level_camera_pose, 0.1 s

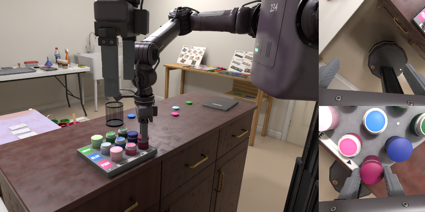R -44 361 739, 0 100 0, -17 0 98, 39. L -63 87 393, 0 100 0, 8 0 100, 110. Base. Camera 429, 1 32 95, 100 -3 0
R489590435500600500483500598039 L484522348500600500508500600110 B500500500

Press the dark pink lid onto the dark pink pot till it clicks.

R489592435500600500483500598000
